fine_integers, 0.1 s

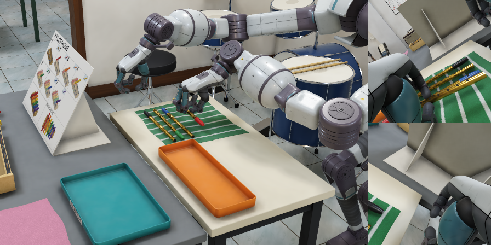R 932 -389 48, 0 0 -100, 100 2 0, 10, tips 24 37 133, 26 80 135, 9 54 93. L 817 -170 34, 25 3 -97, -97 -8 -25, 1, tips 24 -40 133, 27 -69 135, 9 -55 79. Base. Camera 1524 1233 815, -39 -80 -46, -90 44 2
93163,-38938,4815,21987,22420,56,971,2379,3694,13320,2596,7977,13527,859,5432,9271,81700,-16984,3428,-21623,19976,-2448,150,2404,-4024,13302,2729,-6937,13487,880,-5490,7900,0,0,0

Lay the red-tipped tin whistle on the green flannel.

93157,-38880,4824,21984,22418,55,960,2377,3707,13321,2595,7976,13521,858,5429,9251,82020,-17488,1333,-21648,19865,-2596,0,2507,-4667,13032,2833,-6264,13168,880,-5492,7890,-3,4,2
